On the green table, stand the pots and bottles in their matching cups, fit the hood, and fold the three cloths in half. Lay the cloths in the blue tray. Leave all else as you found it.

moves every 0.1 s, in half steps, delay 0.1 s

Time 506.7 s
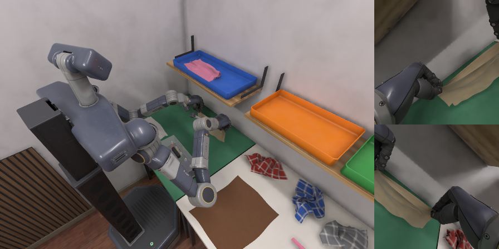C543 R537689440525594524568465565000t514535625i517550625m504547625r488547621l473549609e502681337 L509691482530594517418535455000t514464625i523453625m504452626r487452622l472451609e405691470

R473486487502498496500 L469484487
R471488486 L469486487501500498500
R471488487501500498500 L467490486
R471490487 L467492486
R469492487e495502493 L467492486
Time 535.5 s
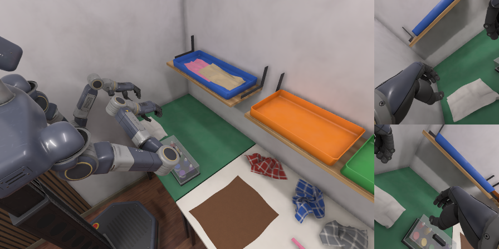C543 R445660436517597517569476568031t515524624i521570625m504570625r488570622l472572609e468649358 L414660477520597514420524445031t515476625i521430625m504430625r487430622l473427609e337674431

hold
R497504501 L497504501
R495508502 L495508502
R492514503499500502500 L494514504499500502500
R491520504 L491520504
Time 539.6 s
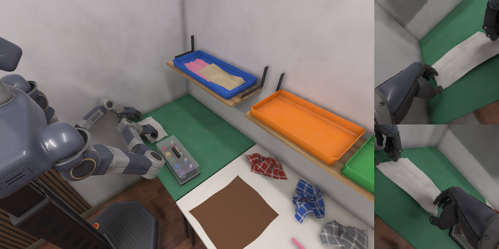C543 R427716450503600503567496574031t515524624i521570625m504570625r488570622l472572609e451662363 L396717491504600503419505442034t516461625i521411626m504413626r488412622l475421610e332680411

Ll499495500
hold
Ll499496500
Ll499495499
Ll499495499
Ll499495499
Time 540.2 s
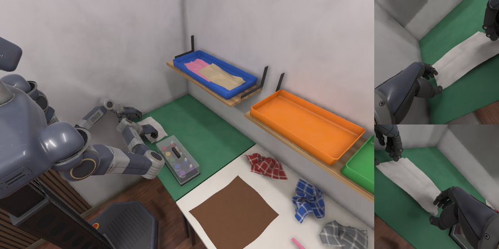C543 R427716450503600503567496574031t515524624i521570625m504570625r488570622l472572609e451662363 L396717491504600503419505442037t516461625i521409625m504410625r488409621l473414610e332680411

Rt501506500i500509500m500509500r500508500l500508500 Ll499496499
Rt501514501i500514501m500512501r500513501l503504500 Ll500497499
Rt501514501i500514501m500512501r500513501l503503500
Rt501510500i500512500m500512500r500513500l502501501
Ri500507499m500509499r500509499
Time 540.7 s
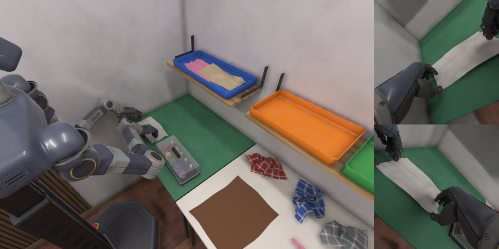C543 R427716450503600503567496574033t516535625i521583626m504582626r488582623l475577609e451662363 L396717491504600503419505442037t516461625i521409625m504410625r488409621l472407608e332680411

Ri500504499l500503500
Rl500505500
hold
Rl499504500
Rl499505499
Rl499505499
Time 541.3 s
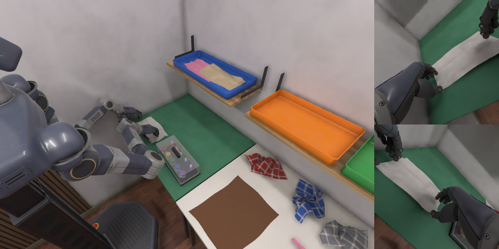C543 R427716450503600503567496574036t516539625i521591625m504591625r488591622l475584610e451662363 L396717491504600503419505442037t516461625i521409625m504410625r488409621l472407608e332680411

Rl499504499
Rl499503499
hold
R499500497l500501500 L499500497
R499504497 L499504497
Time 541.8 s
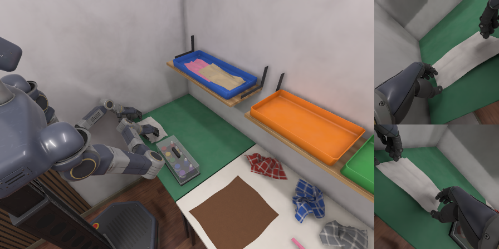C543 R427716450503600503567496574036t516539625i521591625m504591625r488591622l473590608e451662363 L396717491504600503419505442037t516461625i521409625m504410625r488409621l472407608e332680411

R499508497 L501508498
R501510498l500502499 L501510498
R501514498 L499510497
R499514497 L499512497
R499514497l500499500 L499514497
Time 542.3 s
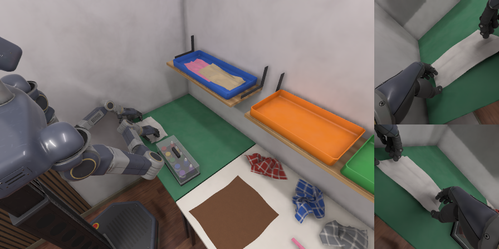C543 R427719450503600503567496574036t516539625i521591625m504591625r488591622l473592608e451662362 L397719491504600503419504442037t516461625i521409625m504410625r488409621l472407608e332680411

R502514496501500498500 L502514496
R501512498l500498501 L502512496
R499512497l500498501 L499510497
R499510497l500499501 L499508497
R499508497l500501500 L499506497500498500500
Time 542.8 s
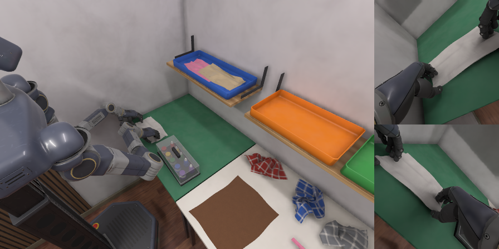C543 R427723450503600503567495574036t516539625i521591625m504591625r488591622l473590609e450663362 L397723490504600503419504442037t516461625i521409625m504410625r488409621l472407608e332680410

R501506498l500503499 L501504498
L501504498t500499499
R501504498t500502498
Rt499499499 Lt500500499
Lt500498498
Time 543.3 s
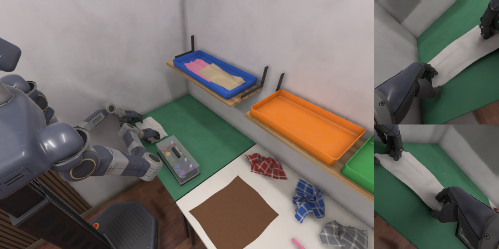C543 R427724450503600504567495574036t516540624i521591625m504591625r488591622l473592608e449663362 L397724490504600503419505441037t516461624i521409625m504410625r488409621l472407608e332680410

Rt499501498 Lt500497498
Rt499504497 Lt500493497
Rt500508496 Lt501489496
Rt501507498 Lt501496499i500512500m500512500r500513500l497500500
Rt501500502 Lt500503503i501513501m499509502r499512501l496509503
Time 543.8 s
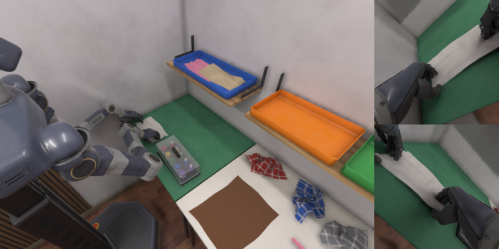C543 R428724450503600503567495574032t515543621i521591625m504590625r488591622l473592608e449664362 L397724490504600503419505441030t516455621i521409625m504410625r488409621l472407608e332680410

Rt501496504 Lt500507504i501511501m500509502r499511501l495508503
Rt500495503 Lt500506503i500510500m500510501r500510500l497504501
Rt500495502 Li499511499m500511499r500511500
L497504496i499511499m500512499r501511499l500502500
Rt499494501 Lm500511499l502505501
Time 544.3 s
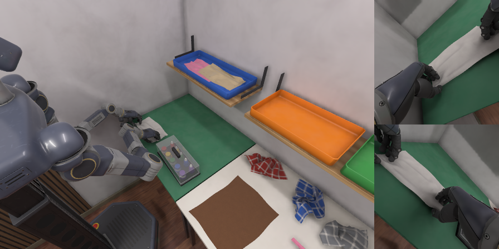C543 R428724450503600504567495574032t517544623i521591625m504590625r488591622l473592608e449664362 L397724491504600503419505441019t516460624i521429626m504423627r487428622l467416611e332680410

Lm500508499l502506501
Rt499495500 Lt499500499
Rt499497499 Lt499501499
Rt499500498 Lt498502499l500501500
Rt500504498 Lt499502500
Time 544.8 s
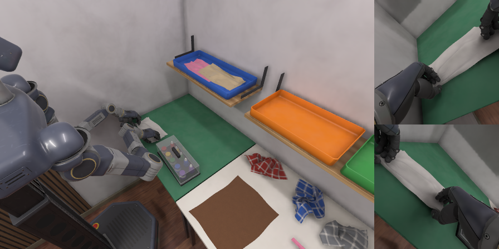C543 R428724450503600503567495574035t516540622i521591625m504591625r488591622l473592608e449664362 L397724490504600503419505441009t516459623i521435625m504434625r488435621l469422612e332680410

Rt501503501 Lt500501501l501501500
Rt501500502 Lt501501501l501501500
Rt501498503i500488500m500488501r500488500l496501500 Lt501500501
Rt500497502i501487501m499491502r499487500l495492503 Lt501500501l500501499
Rt500498501i501488500m500490501r499488500 Lt501498501
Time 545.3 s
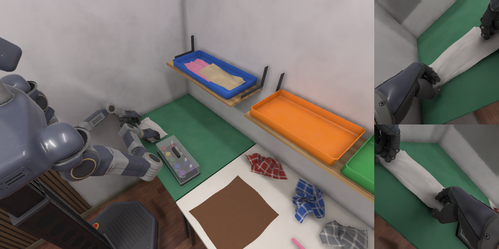C543 R428724450503600504567495574030t516543623i521587626m504588625r488588622l472592608e449664362 L397724490504600503419505441010t515460624i521436625m504434625r488435621l470424612e332680410

Ri500489500m500490500r500490500 Ll501502499
Ri499489500m500489500r500490500 Lt500498500l502505499
Rt500498501i499490500m500489500r501490500 Lt500499499l502505499
Rm500489499 Lt499500499l501505499
Rm500491499 Lt499503499l501504499
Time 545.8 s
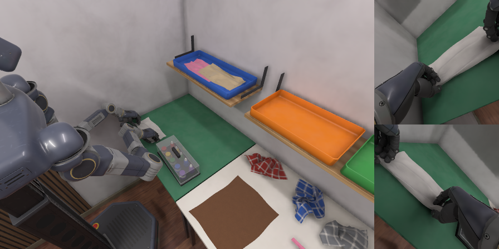C543 R428724450504600504567495574016t516540624i521568626m504574626r487569622l468584611e449663362 L397724490504600503419504441008t515459624i521435625m504435625r488435621l472429610e332680410

Lt499504499
Rt499500499r500499500 Lt499502498
Lt499500499
Rt499501498 Lt501500501
Rt500499501 Lt502500502
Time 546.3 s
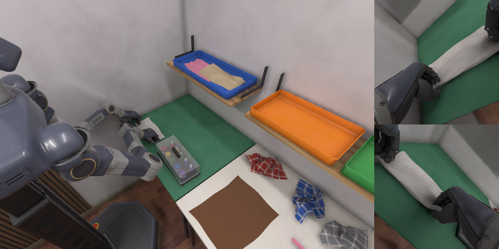C543 R428724450503600504567495574010t516541623i521565626m504566625r488565622l468584611e449664362 L397724490504600503419505441010t514461622i521436625m504435625r488435621l473433609e332680410

Ri500493500m500495500r500495500l505502498 Lt501501502i500504501m500504501r500504500l500505500
Lt500499501i500504500
R499502497t500502501i500492499m500494500r500494500l503500498 L499502497t500498501i500506500m500505500r500504500l500505500
R497502496i500490499m500494500r500494500l501497500 Lt500496500i500507499m500506499r500504500l500505500
Rt500504500m500494500r500494500l500495500 Lt500495500m500506500r500504500l500505500
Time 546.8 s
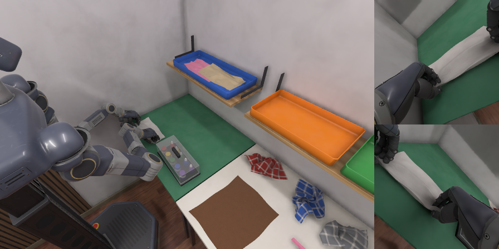C543 R428724450504600504567495574005t515540625i521560626m504561626r488560622l472585609e449663362 L397724490504600503419505441007t515461625i521440626m504438626r488439621l472438609e332680410

Rt500505499i500493499m500494499r500494500l500495500 Lt500494500i500505500m500506500r500504500l500505500
Ri500491498m501494499r500494500l500496500 Li500505500m500506499r500504500l500505500
Rt500502500i500496499m501494500r500494500l500495500 Lt500493499i500506500m501502499r500504500l500505500
Rt500501499m500494499r500495499l500495500 Lt500497499i500508499r500505500l500505500
Rm500493499l500495500 Lt501493498i500506498m501503499r500506500l500504500
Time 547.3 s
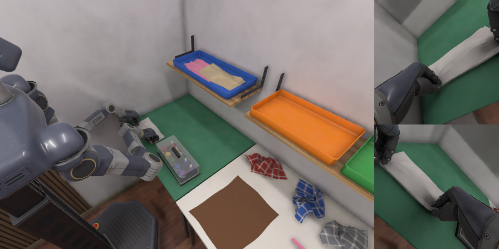C543 R428724450503600504567495574000t516540626i521555627m504554626r488550622l473577609e449663362 L397723490504600503419505441001t514459626i521445627m503442626r488445621l472446609e332680410

Rt500508497i499492498m500496498l500491500 Lt502483495i499508497m500506498r500506500l501503500
Rt501517494i499488496m501495497r500499500l500484500 Lt503474491i498511495m500508497
Rt502525490i499485494m501494496l500478500 Lt503470488i498513494m500508496
Rt502525489 Ll500501500
hold
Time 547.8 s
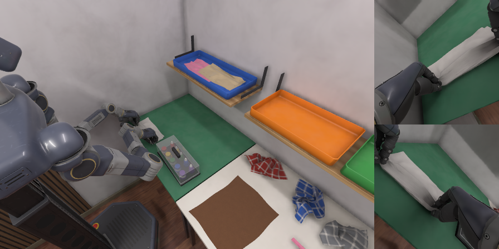C543 R428724450504600504567495574000t516540625i522554627m504552626r488547621l471558610e449663362 L397723490504600503419505441000t514459626i520448626m504444626r488453621l473450609e332680410

Rt502524490i498485494 Li500514494
Lt504473489
Ri497485494
Lm501508497
hold
